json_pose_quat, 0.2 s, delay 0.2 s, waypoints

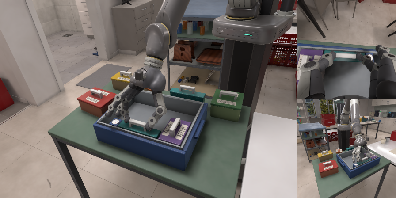R 782 28 860, 59 12 -80, 32 -94 9, 59, tips 0 -43 176, 30 95 177, 0 39 178, -30 94 176. Camera 1091 445 1287, -55 -62 -56, -71 70 -9
{"arm": {"position": [0.782, 0.028, 0.860], "rotation": [0.008, -0.934, -0.167, -0.316], "gripper": 0.059, "thumb": [0.000, -0.043, 0.176], "index": [0.030, 0.095, 0.177], "middle": [0.000, 0.039, 0.178], "ring": [-0.030, 0.094, 0.176]}}

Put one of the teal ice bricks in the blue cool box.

{"arm": {"position": [0.782, 0.029, 0.859], "rotation": [0.004, -0.935, -0.164, -0.316], "gripper": 0.044, "thumb": [0.000, -0.037, 0.175], "middle": [0.000, 0.029, 0.176]}}
